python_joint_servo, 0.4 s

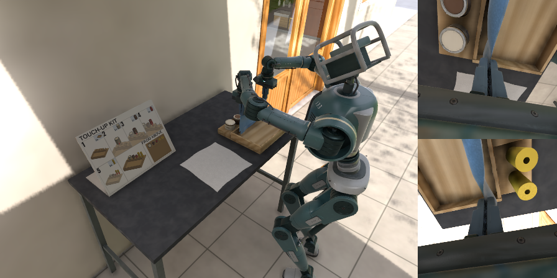R joints 89 63 -81 108 -88 98 -27, 431 -300 163, 0 0 -100, 95 -30 0, 2. L joints 98 -6 -94 60 99 -90 138, 494 -87 162, 0 0 -100, -95 31 0, 3. Torso joints 374. Base. Camera 88 1220 1014, 33 -72 -60, -91 -41 -1
right.servo_j([1.556, 1.101, -1.415, 1.888, -1.531, 1.713, -0.479])
right.gripper.move(0.002)
left.servo_j([1.704, -0.100, -1.638, 1.055, 1.725, -1.571, 2.405])
left.gripper.move(0.003)
torso.move(0.374)
base.move(0.000, 0.000, 0.000)

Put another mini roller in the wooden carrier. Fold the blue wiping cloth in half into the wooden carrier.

right.servo_j([1.465, 1.156, -1.447, 2.016, -1.596, 1.617, -0.413])
right.gripper.move(0.003)
left.servo_j([1.639, -0.022, -1.673, 1.255, 1.664, -1.492, 2.527])
left.gripper.move(0.005)
